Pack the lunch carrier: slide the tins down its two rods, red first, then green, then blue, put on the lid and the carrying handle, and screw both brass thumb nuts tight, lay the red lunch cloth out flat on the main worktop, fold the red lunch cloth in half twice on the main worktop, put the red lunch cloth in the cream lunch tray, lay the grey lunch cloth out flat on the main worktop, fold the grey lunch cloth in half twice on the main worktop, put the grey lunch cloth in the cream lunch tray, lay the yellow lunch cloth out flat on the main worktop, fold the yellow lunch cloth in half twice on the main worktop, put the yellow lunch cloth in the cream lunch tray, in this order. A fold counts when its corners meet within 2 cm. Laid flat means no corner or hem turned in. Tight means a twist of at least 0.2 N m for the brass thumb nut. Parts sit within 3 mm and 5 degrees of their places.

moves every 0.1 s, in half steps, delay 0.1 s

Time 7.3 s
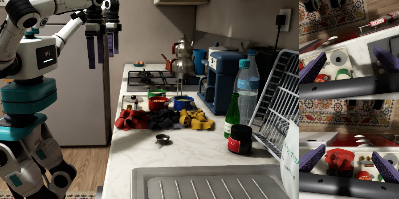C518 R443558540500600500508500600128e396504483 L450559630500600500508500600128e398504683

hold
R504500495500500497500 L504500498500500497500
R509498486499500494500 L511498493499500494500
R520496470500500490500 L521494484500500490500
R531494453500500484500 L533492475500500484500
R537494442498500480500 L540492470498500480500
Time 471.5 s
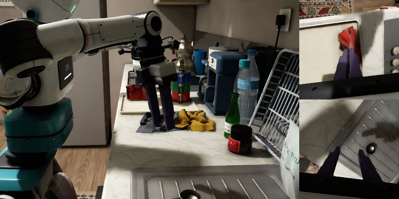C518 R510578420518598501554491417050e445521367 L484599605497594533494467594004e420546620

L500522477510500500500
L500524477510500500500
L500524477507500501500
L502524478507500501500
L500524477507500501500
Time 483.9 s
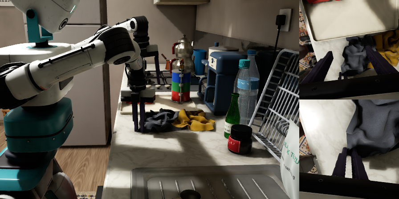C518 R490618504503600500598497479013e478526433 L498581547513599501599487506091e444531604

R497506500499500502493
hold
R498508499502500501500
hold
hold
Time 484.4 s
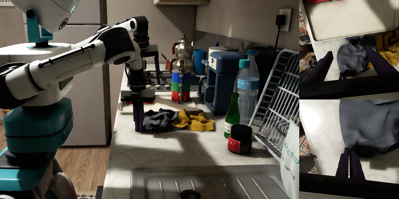C518 R490618504503600500598497478005e478526434 L498581547513599501599487506091e444531604

hold
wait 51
R500500500500500500500
hold
R502502501500500500495
hold
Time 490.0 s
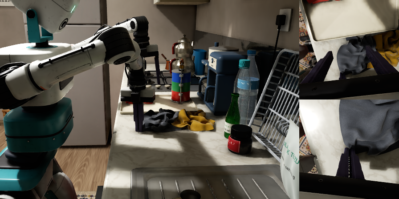C518 R490618504503600500598497478003e478526433 L498581547513599501599487506091e444531604

hold
hold
R500500500500500500510
R500500500500500500507
hold
hold
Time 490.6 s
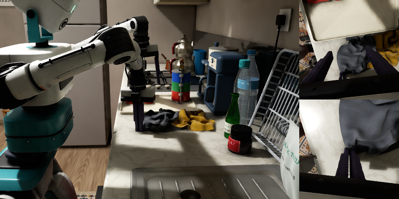C518 R490618504503600500598497479012e478526433 L498581547513599501599487506091e444531604

R500502500500500500494
hold
R500502500500500500495
hold
hold
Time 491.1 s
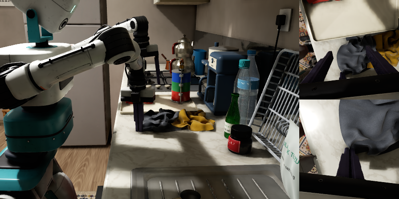C518 R490618504503600500598497479002e478526433 L498581547513599501599487506091e444531604

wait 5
R498496493
R496488486500498500500
R496476479500494500500
R497468472500494500500
R496472466500494500500
R496478463500494500500
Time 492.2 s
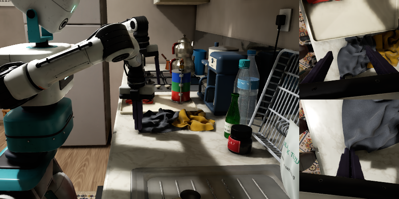C518 R489614499503600500598497482002e477523428 L498581547513599501599487506091e444531604

R494484459498494499500
R493486458498494499500
R493486455498496499500
R494488454498496499500
R495492452500496497500
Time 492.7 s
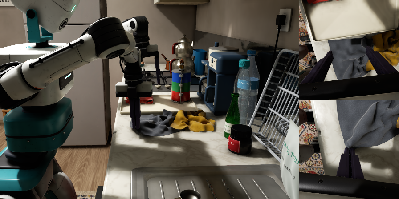C518 R487609488504600500599496487002e475520417 L498581547513599501599487506091e444531604

R493494451500496497500
R493494451498494499500
R495496452e484494456
R495498452500496500500e481494456
R494500454500496500500
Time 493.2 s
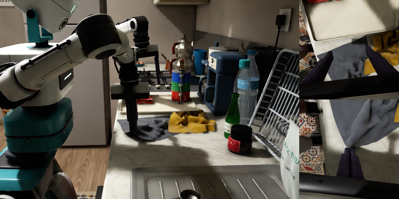C518 R486607475507600500599494491002e471518403 L498581547513599501599487506091e444531604

R494500454
R494500454499496502500
R495500452
R495500452498496499500
R494500454
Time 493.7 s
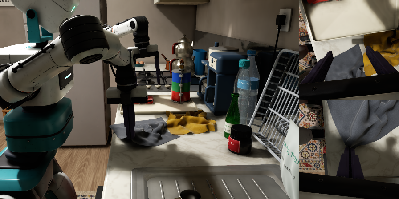C518 R484607462506600501600494494002e466519390 L498581547513599501599487506091e444531604

R495500455499498502500
R498500465499498502500
R497500475
R499500486
hold
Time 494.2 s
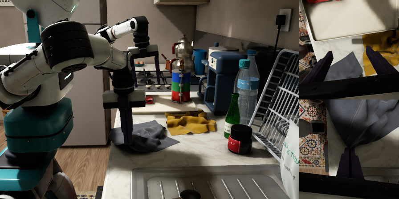C518 R483607451506600500600494497002e461521380 L498581547513599501599487506091e444531604

R500500500500498500500
hold
hold
hold
L506500489500500500496
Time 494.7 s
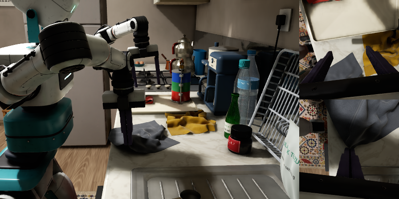C518 R483607451506600500600494497002e460522380 L498581547513599501599487506091e444531604

L512500476500500500490
L517500463
L521500452499500502494
L522500448
L522500448499500502493
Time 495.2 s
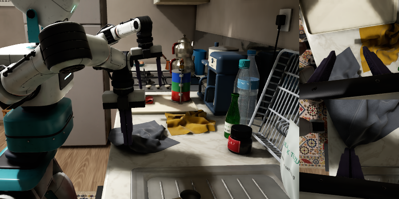C518 R483607451506600500600494497002e460522380 L502581538512599501599488506075e450530598

L523500449
L523500449500500503494e529484454
L522500448e528486453
L520500450500500500494
L520502450
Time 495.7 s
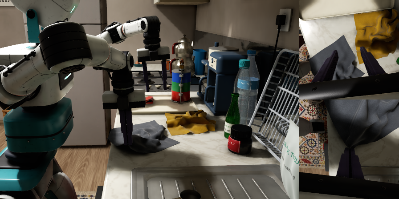C518 R483607451506600500600494497002e460522380 L508581524510599501599490506056e460527586

L522502448500500500494
L520502447
L519502448499500502494
L520504450
L519508448498500499494
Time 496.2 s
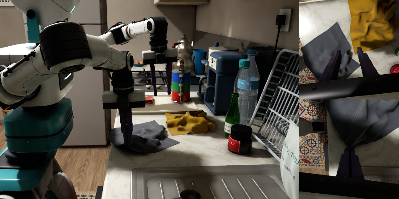C518 R483607451506600500600494497002e460522380 L513582509509600501599491506044e467527572

L519508448e515496450
L518506450500500500496
L516504459
L511506470
L505502484
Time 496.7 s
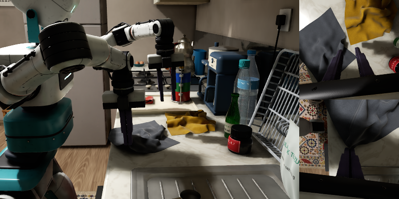C518 R483607451506600500600494497002e460522380 L518584497508600501599492506034e471527558

hold
L500500500
hold
hold
L501500493499506502500
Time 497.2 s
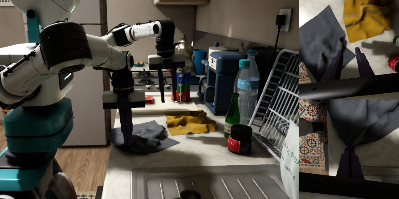C518 R483607451506600500600494497002e460522380 L519584495509600501599491506034e471527557

L504500485500512503500
L506504477502518501500
L507506472502522501500
L507508472500524503500
L509510474500524503500
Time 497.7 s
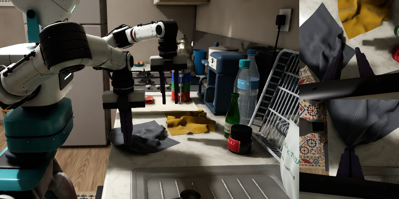C518 R483607451506600500600494497002e460522380 L520585490507600500599493491034e472529551

L509514474502524501500
L507516475502524501500
L506518477500524503500
L505520478500524503500
L504522480502526501500
